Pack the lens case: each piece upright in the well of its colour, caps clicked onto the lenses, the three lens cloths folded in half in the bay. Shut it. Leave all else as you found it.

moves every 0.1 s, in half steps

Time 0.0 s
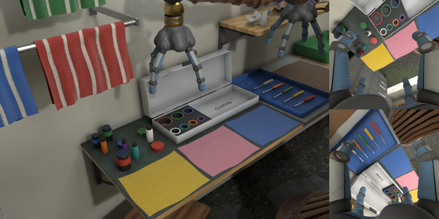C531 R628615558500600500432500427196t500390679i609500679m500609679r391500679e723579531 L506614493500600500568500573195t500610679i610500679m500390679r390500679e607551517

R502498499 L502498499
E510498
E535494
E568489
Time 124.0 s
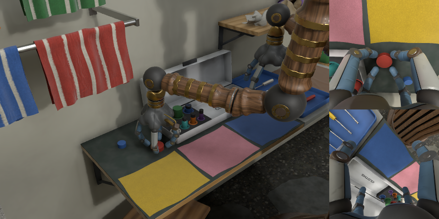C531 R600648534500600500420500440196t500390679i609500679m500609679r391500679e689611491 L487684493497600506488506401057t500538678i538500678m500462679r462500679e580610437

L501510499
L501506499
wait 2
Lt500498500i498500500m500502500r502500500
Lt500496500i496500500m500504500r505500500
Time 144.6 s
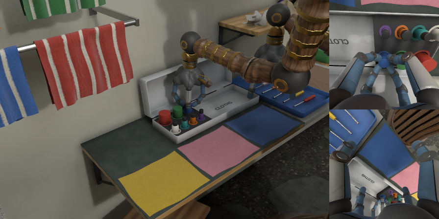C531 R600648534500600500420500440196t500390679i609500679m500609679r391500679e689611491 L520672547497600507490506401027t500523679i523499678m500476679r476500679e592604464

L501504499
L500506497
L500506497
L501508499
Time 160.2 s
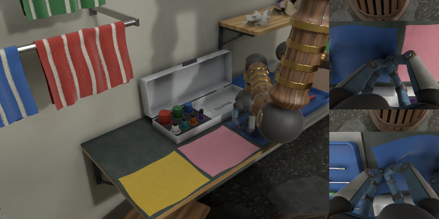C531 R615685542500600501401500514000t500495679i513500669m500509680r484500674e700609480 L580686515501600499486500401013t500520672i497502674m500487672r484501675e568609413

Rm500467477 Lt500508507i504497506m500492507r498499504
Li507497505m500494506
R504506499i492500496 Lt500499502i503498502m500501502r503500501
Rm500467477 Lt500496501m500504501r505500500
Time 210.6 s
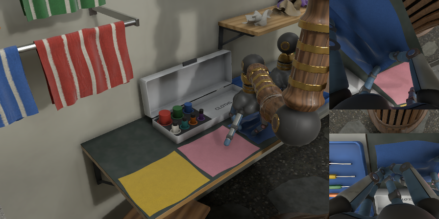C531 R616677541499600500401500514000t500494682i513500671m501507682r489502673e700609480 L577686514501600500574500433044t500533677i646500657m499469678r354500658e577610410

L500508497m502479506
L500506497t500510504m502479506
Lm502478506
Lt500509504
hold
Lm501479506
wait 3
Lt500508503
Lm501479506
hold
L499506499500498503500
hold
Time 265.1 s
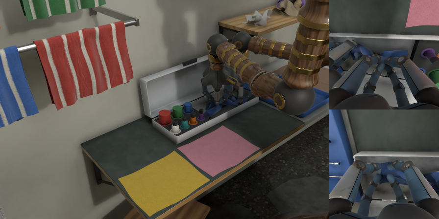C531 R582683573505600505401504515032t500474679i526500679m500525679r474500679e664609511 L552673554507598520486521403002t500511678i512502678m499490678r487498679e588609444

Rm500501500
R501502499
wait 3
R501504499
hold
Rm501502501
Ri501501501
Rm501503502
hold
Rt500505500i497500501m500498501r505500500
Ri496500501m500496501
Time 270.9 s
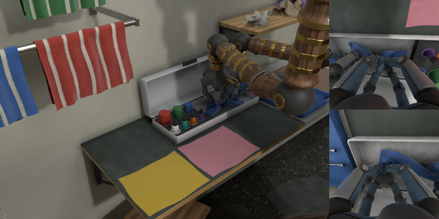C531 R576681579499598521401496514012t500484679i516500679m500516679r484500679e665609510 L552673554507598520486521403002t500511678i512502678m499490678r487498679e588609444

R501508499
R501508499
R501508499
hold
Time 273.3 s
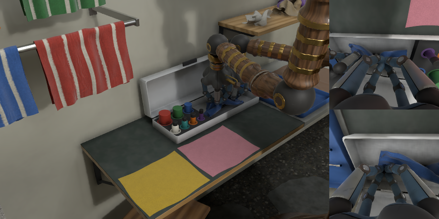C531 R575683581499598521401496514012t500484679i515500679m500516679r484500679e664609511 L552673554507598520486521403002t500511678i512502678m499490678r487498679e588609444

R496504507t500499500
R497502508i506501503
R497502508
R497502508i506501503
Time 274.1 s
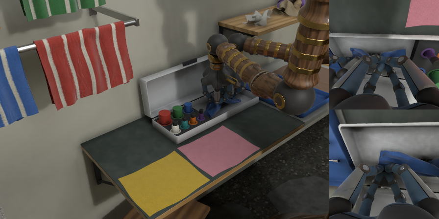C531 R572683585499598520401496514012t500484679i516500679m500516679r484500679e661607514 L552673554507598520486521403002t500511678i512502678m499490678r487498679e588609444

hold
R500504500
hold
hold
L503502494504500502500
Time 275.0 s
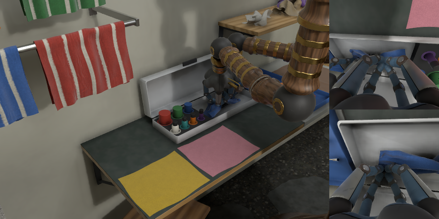C531 R572683586499598520401496514012t500485679i516500679m500516679r484500679e660607514 L553674553503596527486527405002t500511678i512502678m499490678r487498679e585611435

L504506493511500503500
L504506493508500503500
L503508494506498503500
Ri505500502 L503510494506498503500
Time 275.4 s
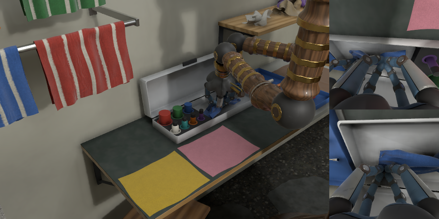C531 R572683586499598521401496514012t500485679i516500679m500516679r484500679e660607514 L554676552500595533486532406002t500511678i512502678m499490678r487499679e582611428

L503508494507500504500
R501504499 L503508494507500504500
L504508496506500503500
hold
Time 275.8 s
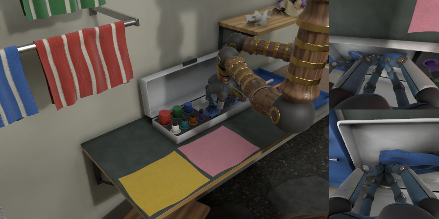C531 R572683586499598521401496514012t500485679i516500679m500516679r484500679e660607514 L554678551498593536486536408002t500511678i512502678m499490678r487499679e580611424

L500500497501500501500
R503504500
Ri505500503
R501506499
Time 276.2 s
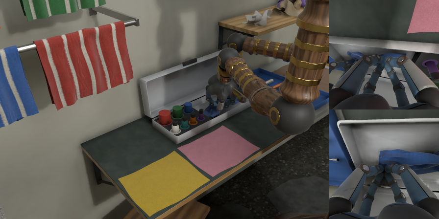C531 R572683586499598521401496514012t500485679i516500679m500516679r484500679e660607514 L554678551497593537485536408002t500511678i512502678m499490678r487499679e580611423

R501504499 L501498499499500499500
L503498497493500496500
Ri506500503 L504496496489500494500
L503496494485502492500
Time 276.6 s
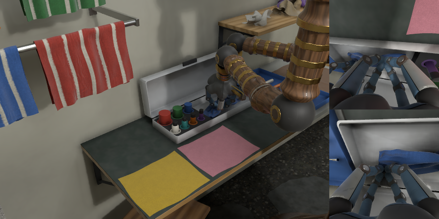C531 R572683586499598521401496514012t500485679i515500679m500516679r484500679e660607514 L555678550500595532486532406002t500511678i512502678m499490678r487499679e581611426

L504496493485502492500
L504496493486502491500
L504496493486502491500
Ri506500503 L504496493485500492500
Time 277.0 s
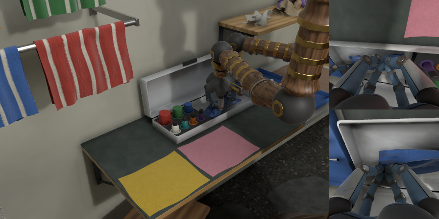C531 R572683586499598521401496514012t500485679i515500679m500516679r484500679e660607514 L556677549507597521487522403002t500511678i512502678m499490678r487499679e584611434

L504496496485500492500
L503496497
Ri507500503
L500500497
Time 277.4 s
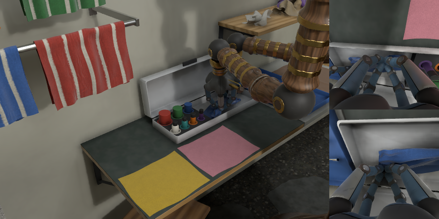C531 R572683586499598520401496514012t500485679i516500679m500516679r484500679e660607514 L556677548510598516487517402002t500511678i512502678m499490678r487498679e586610439

hold
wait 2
R501506499 L501498499
L500496500t500493495i488498493m501512492r515502491
R501504499 Lt500502498i500498497m501500497r502502496
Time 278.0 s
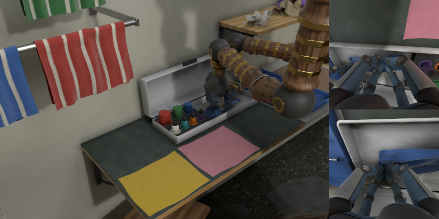C531 R572683586499598521401496514012t500485679i515500678m500516679r484500679e660607514 L556677548510598516487517402003t500512678i512502678m499489678r487499679e586610439

L500496500t500511500i510498500m501489500r491502499
Ri507500504 Lt500513501i513498501m501486501r488501500
L499496499500502500500t500512502i513499503m501486502r488500502
Lt500505501i507500502m500493502r493500502
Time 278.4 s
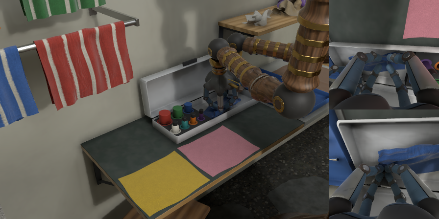C531 R572683586499598521401496514012t500485679i516500679m500516679r484500679e660607514 L556676548510598516486517402030t500525679i524500679m500476679r476500679e586610440

Ri507501504 L500498500i502500501r498500501
L500496500t500499500
L500496500
hold
hold
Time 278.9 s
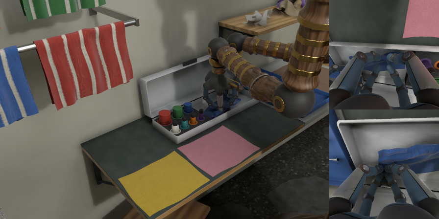C531 R572683586499598521401496514012t500485679i515500679m500516679r484500679e660607514 L556676548510598516486517402030t500525679i525500679m500475679r475500679e587610440

R501504499 L499490499
L496480498499500499500
Ri508501503 L494476500
L496478501500498500500
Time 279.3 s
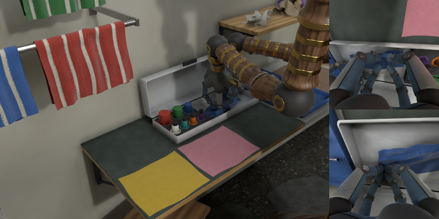C531 R572683586499598521401496514012t500485679i516500679m500516679r484500679e660607514 L555673548511598515487517402030t500525679i525500679m500475679r475500679e587610441

L488480505500498503500
L480482511501500504500
L474484513501500504500
L471488513500500506500
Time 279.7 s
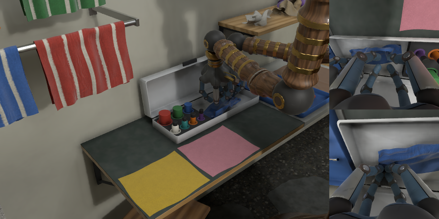C531 R572683586499598521401496514012t500485679i516500679m500516679r484500679e660607514 L550669551508598516487517402030t500525679i525500679m500475679r475500679e588609445

L471488513501500507500
L474488513501498507500
L483490508
L494494503500500503500
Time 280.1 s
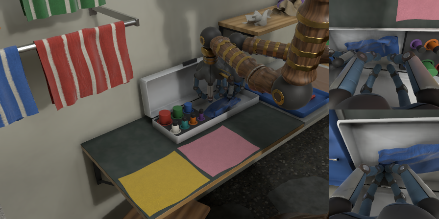C531 R572683586499598521401496514012t500485679i516500679m500516679r484500679e660607514 L545667554505599516487517402030t500525679i525500679m500475679r475500679e588608449

hold
Ri507501504
R503504497
R504504499503500497500 L501500499
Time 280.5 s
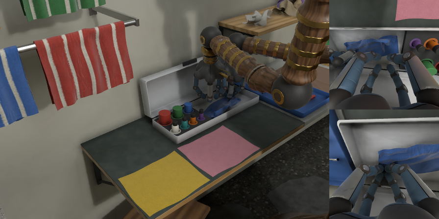C531 R572683586499598521401496514012t500485679i516500679m500516679r484500679e660607514 L544667554504599516487517402030t500525679i525500679m500475679r475500679e588608449

R507506502503500494500
R510506502503500494500
R510504502503500494500
R510504502503500494500i506498503
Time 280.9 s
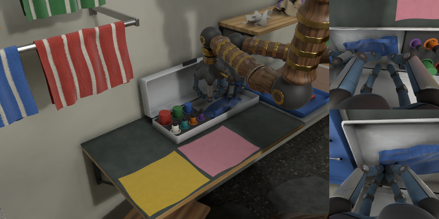C531 R573683586502597523401499514012t500485679i516502679m500516679r484500679e660607514 L544667553504599516487517402030t500525679i525500679m500475679r475500679e588608449

R513504502504502493500
R513504502504502493500i506497503
R510504502503500494500
hold
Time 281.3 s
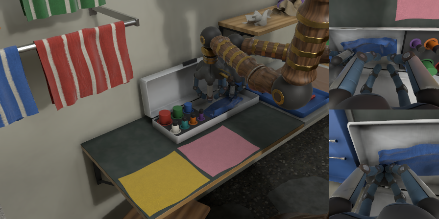C531 R575683587506597525401502514012t500485679i516501679m500516679r484500679e659607515 L544667554504599516487517402030t500525679i525500679m500475679r475500679e588608449

Ri506497502
hold
hold
L501508501496500501500t500499500i498500500m500502500r502500500
R504504499 L503518503491500503500t500495500i494500500m500506500r506500500e513492532
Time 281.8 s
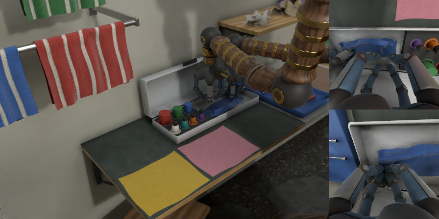C531 R575683587506597525401503514012t500485679i516499679m500516679r484500679e659607515 L544668554504599515487516402030t500525679i525500679m500475679r475500679e588608450

Ri505499503 L501522504490500501500
L503522506490500501500t500495500i494500499m500507499r506500499
R504506499 L501522504489500502500t500495500i495500499m500505499r505500499
L501520504490500504500t500498499i496500498m500505498r504500498
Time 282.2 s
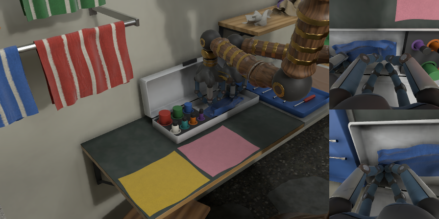C531 R575683587506597525401503514012t500485679i515499678m500516679r484500679e659607515 L545674555503600506486506401015t500518679i518500679m500483679r483500679e591606457

R503504497 L500520503491500503500t500494497i490500496m500510495r510500496
L500518503493502501500t500499500i499500500m500501500r501500500
L501516501496500501500t500495498i495500497m500506497r505500497
Ri507500504 L503514500t500493496i491500494m500510494r510500494
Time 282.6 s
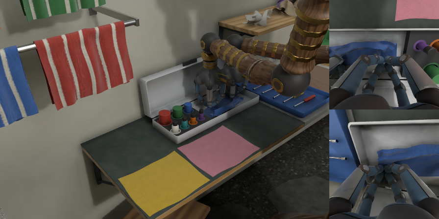C531 R575683587506597525401503514012t500485679i515499678m500516679r484500679e659607515 L544678555502600501486502401008t500515678i513500677m500487677r487500677e591605461

R504506499 L501512499t500501501i501500501m500499501r499500501
L500512497t500501501i501500501m500499501r500500501
R504504499 L501512499
Ri508500504 L501512499t500501501i503500502m500497502r497499502
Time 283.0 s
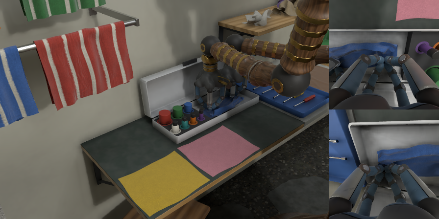C531 R575683587506597525401503514012t500485679i515500679m500516679r484500679e659607515 L545681555502600501486502401007t500514678i513500677m500487677r487501677e591605461

R501506499 L500512500
L500512500
L501506499
Ri509501504
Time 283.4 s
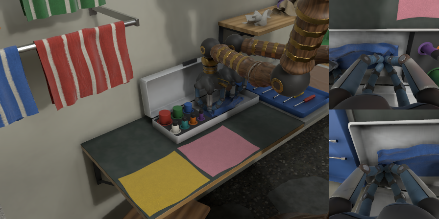C531 R575683587506597525401503514012t500485679i515499679m500516679r484500679e659607515 L545683555502600502486502401011t500515679i516500679m500485679r485500679e591604462

R504504499
hold
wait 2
Ri509501503 L501502499
hold
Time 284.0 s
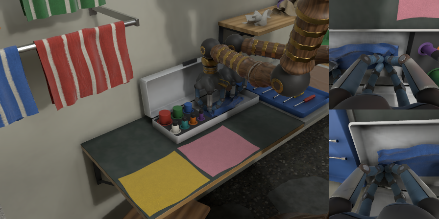C531 R575683588506597525401503514012t500485679i516500678m500516679r484500679e659607515 L545683555502600502486502401011t500515679i516500679m500485679r485500679e591605461

Ri509501504 L499502499
hold
L501500499
R501506499 L501502499t500501500
Lm500499500
L501504499
Lt500501501i500499500r500501500
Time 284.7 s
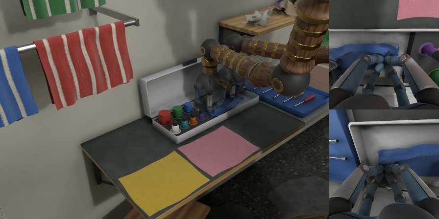C531 R575683588506597525401503514012t500485679i516500678m500516679r484500679e659607515 L545684555502600502486502401010t500515678i516500679m500485679r485500679e591604462

hold
Lr499501500
Ri509502505
L499504499
L496502496t500502501
R503506497 L493504496
L492504497m500499500
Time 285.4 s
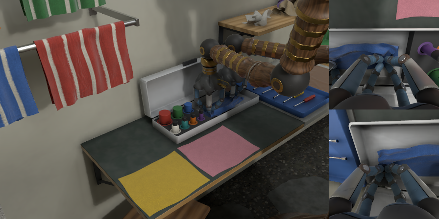C531 R575683588506597525401503514012t500485679i515500679m500516679r484500679e659607515 L544684555502600502486502401010t500515678i516500679m500485679r484500678e590604462

L490504495t500503502i500500501
R501504499 L492502494r500500501
L492504494m499499501
R501506499i510501504 L492504494
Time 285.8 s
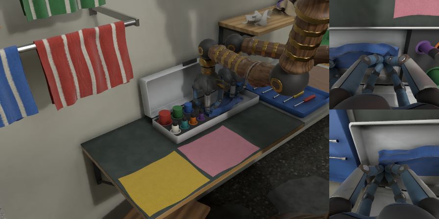C531 R575683588506597525401503514012t500485679i516500679m500516679r484500679e659607515 L542684555502600502486502401011t500515679i515499679m500484679r485500679e590604462

L492504494i501501500m500501500r499500500
L490504493t500503501m500501500
R503504497 L490504493
L492504494t500504502
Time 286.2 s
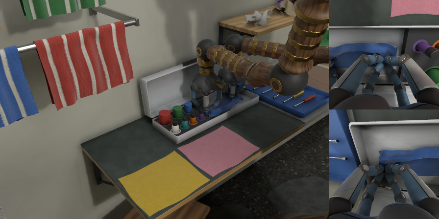C531 R575683588506597525401503514012t500485679i516501679m500516679r484500679e659607515 L540684554502600502486502401011t500515679i516500679m500485679r484500679e590604462

R503506497 L492504494t500504502
hold
Lm499499500
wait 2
R500496497i509500505 L499494496t500504502
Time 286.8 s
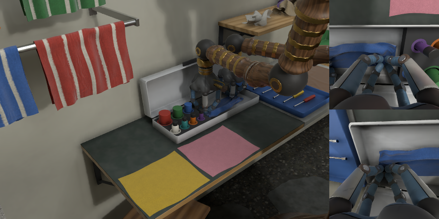C531 R575683588506597525401503514012t500485679i516501679m500516679r484500679e659607515 L540684554502600502486502401011t500515679i516500679m500484679r484500679e589604462

R502486496 L500486497
R500480494 L501478499t500501500
R500478494i502499501 L501476499t500498499
R502474496i494499497 L501476499t500497499
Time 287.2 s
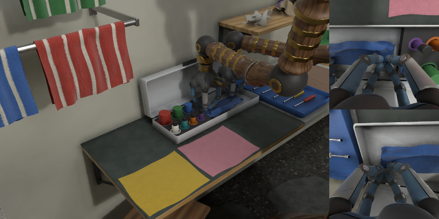C531 R575679587506597525401503514012t500485679i524501683m500516679r484500679e659607514 L539680554502600502486502401014t500518680i516500679m500484679r484500679e589605462

R502478496i492499496 L503478500
R500486497i493500496 L503486500t500499499
hold
hold
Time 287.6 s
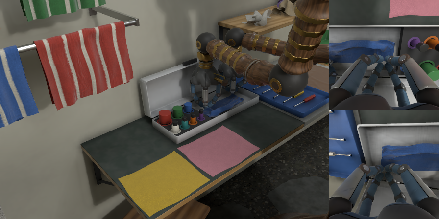C531 R575676587506597525401503514012t500485679i516500679m500516679r484500679e660607514 L540677554502600502486502401012t500516679i516500679m500484679r484500679e590604462

hold
R500482492504500502500t500497500i502500500m500503500r497500500 L500480497506500503500t500503500i503500500m500497500r497500500
R498466486506500503500t500491500i508500500m500508500r492500500 L499464499510500505500t500509500i508500500m500491500r491500500
R496460481506500503500t500486500i513500500m500513500r486500500 L499458499513500505500t500513500i513500500m500487500r487500500
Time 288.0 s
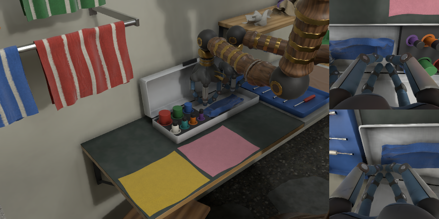C531 R575671585505596528401501514022t500479679i520500679m500520678r480500678e661608513 L539672555499600506486506401022t500522679i520500679m500479678r480500678e589606459

R496462481504500504500i512500500 L497460497514500506500
R496462481504500504500m500508501 L496460498514500506500
R496464484506500503500 L497464500513500505500
R497478491 L500478500
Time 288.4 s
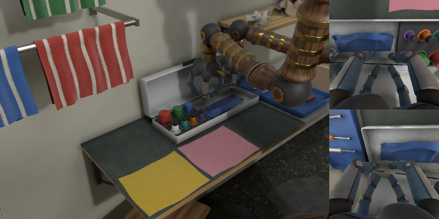C531 R574664582502595531401498514040t500470679i530500679m500529679r470500679e663609510 L538664555495599516486515402039t500529679i529500679m500471679r471500679e589608452

L501492499r499500500
hold
R501500499
R504496493t500497500i503500500m500503500r497500500 L503498494t500503500i503500500m500497500r497500500
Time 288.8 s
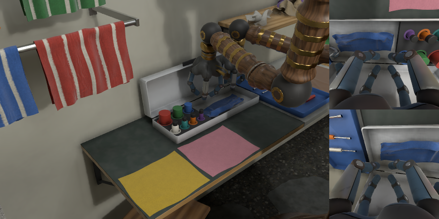C531 R574664582502595531401498514040t500470679i530500679m500530679r470500679e663608510 L539663555495599516486515402039t500530679i529500679m500471679r470500679e589608451

R518488467496498501500t500492500i508500500m500508500r492500500 L512490466497500500500t500509500i509500500m500491500r492500500
R535480438489498502500t500492500i508500500m500509500r492500500 L523482437494500500500r491500500
R541476424486500502500t500494500 L527476423493500501500
R541476424487500501500i503500500m500503500 L525478422492500500500r497500500
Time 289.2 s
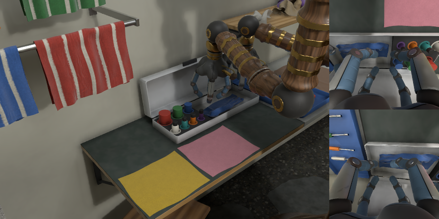C531 R581659568500597524401497514057t500462679i538500679m500538679r462500679e670610505 L543659542494599512486511402056t500538679i538500679m500462679r462500679e586610440

R534482425486500500500 L518482423490500498500
R521488426487500498500 L508488421489502500500
R497498423489500497500r499500500 L489500418492500500500
R476508419490500495500 L469508411492500500500
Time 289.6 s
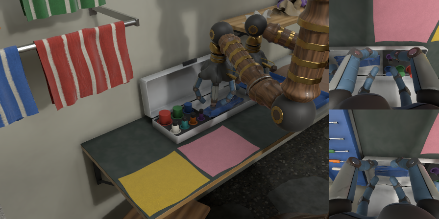C531 R583658551501599515401499513058t500461679i538500679m500538679r462500679e675611500 L543658524494600506486505401057t500538679i538500679m500462679r461500679e581611426

R465512418493500496500 L462512407493500498500e467496430
R466512420493500496500 L462514407493500498500
R469510420493502496500 L464512408492500500500
R469510420493500496500 L464510408493500501500
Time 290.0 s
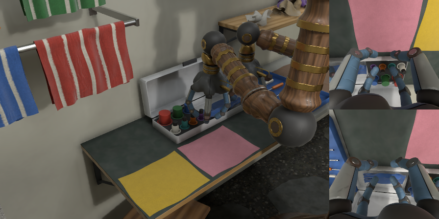C531 R575661533506599511401504514058t500461679i539500679m500538679r461500679e672611500 L534661504494600501486500401057t500538679i538500679m500462679r461500679e575610409

R467512421492500497500 L463512411493500501500
R472514423492500497500 L465514412493500501500e481484436
R478520433494500497500 L470520424494500500500e482484440
R485528446 L478528436496500501500
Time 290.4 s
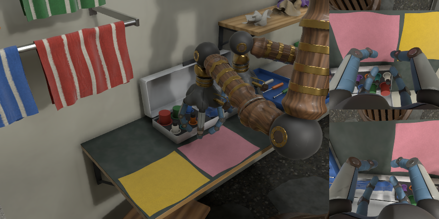C531 R569665517509599507401508514058t500461679i539500679m500538679r461500679e666610501 L527665486494600497485496401057t500538679i538500679m500462679r461500679e571606394

R492536453 L482534446496500504500
R494538459500500500500 L486538450496500504500
R496538460 L486540453496500504500
R496536463 L486536456
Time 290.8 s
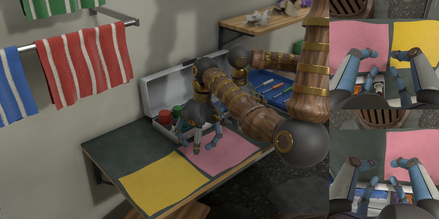C531 R568674508510599508401508514058t500461679i539500679m500538679r461500679e665610500 L523674474491599494485492401057t500538679i538500679m500462679r461500679e570603384

R498522477 L494522473500500503500
R502506493 L499506490
hold
hold
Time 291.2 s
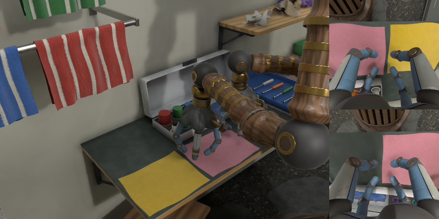C531 R567676506509599508401508514058t500461679i539500679m500538679r461500679e665610500 L522676472490599494486492401057t500538679i538500679m500462679r461500679e570601381

R501498501500500500500
hold
R504510499 L503510500499498501500
R507534499499500499500 L504532502497498500500
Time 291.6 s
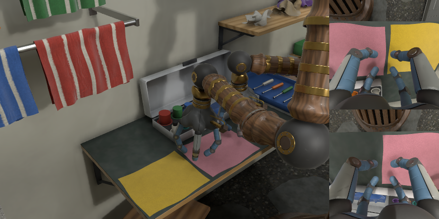C531 R567676506509599508401508514058t500461679i539500679m500538679r461500679e665610500 L522677472490599493486492401057t500538679i538500679m500462679r461500679e570602381

R508542500 L503540503
R504530502 L503530503
R503516500 L503516500
hold
